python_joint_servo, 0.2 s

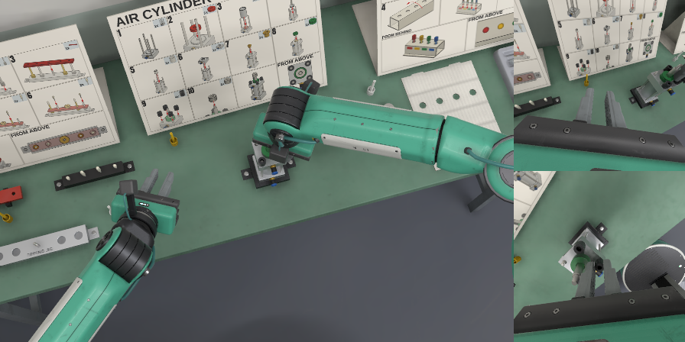R joints 105 8 -115 70 -67 74 92, 680 7 147, 0 1 -100, -59 -81 -1, 14. L joints 86 62 -91 111 -122 36 35, 684 245 190, 72 -40 -57, -49 -87 -1, 19. Torso joints 591. Camera 291 169 1373, 29 -8 -95, -28 -96 0
right.servo_j([1.836, 0.131, -2.003, 1.220, -1.177, 1.293, 1.607])
right.gripper.move(0.014)
left.servo_j([1.498, 1.085, -1.587, 1.945, -2.138, 0.632, 0.613])
left.gripper.move(0.019)
torso.move(0.591)

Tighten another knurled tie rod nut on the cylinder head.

right.servo_j([1.861, 0.117, -2.049, 1.218, -1.127, 1.268, 2.116])
right.gripper.move(0.000)
